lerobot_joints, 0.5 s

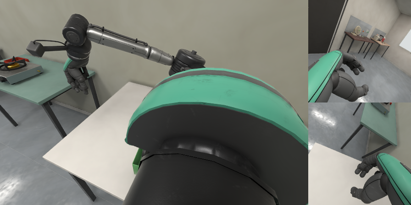R joints 57 80 -38 114 71 -89 43, 448 -375 353, -17 2 -99, 95 -25 -17, 31, tips 15 24 125, 23 70 125, 6 70 126, -10 40 66, -21 39 59. L joints 8 3 25 133 7 -59 64, 509 390 385, 89 -27 -37, -36 -92 -19, 31, tips 15 -24 124, 24 -69 125, 6 -70 125, -10 -41 66, -22 -39 60. Torso joints 324. Base. Head -69 37. Camera 54 -81 633, 26 -74 -62, -93 -36 5
{"right_j1.pos": 56.8, "right_j2.pos": 79.6, "right_j3.pos": -37.8, "right_j4.pos": 113.9, "right_j5.pos": 70.8, "right_j6.pos": -88.8, "right_j7.pos": 42.9, "right_grip.pos": 32, "right_thumb_x.pos": 14.9, "right_thumb_y.pos": 24.4, "right_thumb_z.pos": 124.7, "right_index_x.pos": 23.4, "right_index_y.pos": 69.8, "right_index_z.pos": 125.5, "right_middle_x.pos": 6.3, "right_middle_y.pos": 70.1, "right_middle_z.pos": 125.7, "right_ring_x.pos": -9.7, "right_ring_y.pos": 40.0, "right_ring_z.pos": 65.9, "right_little_x.pos": -21.0, "right_little_y.pos": 39.0, "right_little_z.pos": 59.5, "left_j1.pos": 8.2, "left_j2.pos": 3.1, "left_j3.pos": 25.4, "left_j4.pos": 132.5, "left_j5.pos": 6.5, "left_j6.pos": -59.4, "left_j7.pos": 63.8, "left_grip.pos": 32, "left_thumb_x.pos": 14.9, "left_thumb_y.pos": -24.0, "left_thumb_z.pos": 124.3, "left_index_x.pos": 23.8, "left_index_y.pos": -69.3, "left_index_z.pos": 125.0, "left_middle_x.pos": 6.0, "left_middle_y.pos": -69.9, "left_middle_z.pos": 125.1, "left_ring_x.pos": -10.2, "left_ring_y.pos": -40.6, "left_ring_z.pos": 66.3, "left_little_x.pos": -21.7, "left_little_y.pos": -38.8, "left_little_z.pos": 59.6, "t1.pos": 323.8, "forward.pos": 0.0, "left.pos": 0.0, "turn_left.pos": 0.0, "pan.pos": -68.8, "tilt.pos": 37.3}

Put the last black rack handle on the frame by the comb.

{"right_j1.pos": 47.4, "right_j2.pos": 87.3, "right_j3.pos": -41.9, "right_j4.pos": 102.0, "right_j5.pos": 72.3, "right_j6.pos": -82.2, "right_j7.pos": 49.3, "right_grip.pos": 32, "right_thumb_x.pos": 15.1, "right_thumb_y.pos": 24.2, "right_thumb_z.pos": 124.7, "right_index_x.pos": 23.4, "right_index_y.pos": 69.9, "right_index_z.pos": 125.5, "right_middle_x.pos": 6.2, "right_middle_y.pos": 70.1, "right_middle_z.pos": 125.7, "right_ring_x.pos": -9.7, "right_ring_y.pos": 40.0, "right_ring_z.pos": 66.0, "right_little_x.pos": -20.7, "right_little_y.pos": 39.1, "right_little_z.pos": 59.5, "left_j1.pos": 8.2, "left_j2.pos": 3.1, "left_j3.pos": 25.4, "left_j4.pos": 132.5, "left_j5.pos": 6.5, "left_j6.pos": -59.4, "left_j7.pos": 63.8, "left_grip.pos": 31, "left_thumb_x.pos": 15.1, "left_thumb_y.pos": -23.9, "left_thumb_z.pos": 124.3, "left_index_x.pos": 23.7, "left_index_y.pos": -69.3, "left_index_z.pos": 125.0, "left_middle_x.pos": 6.0, "left_middle_y.pos": -69.9, "left_middle_z.pos": 125.1, "left_ring_x.pos": -10.2, "left_ring_y.pos": -40.7, "left_ring_z.pos": 66.3, "left_little_x.pos": -21.4, "left_little_y.pos": -38.7, "left_little_z.pos": 59.7, "t1.pos": 323.8, "forward.pos": -0.1, "left.pos": 0.1, "turn_left.pos": 0.0, "pan.pos": -68.8, "tilt.pos": 37.3}
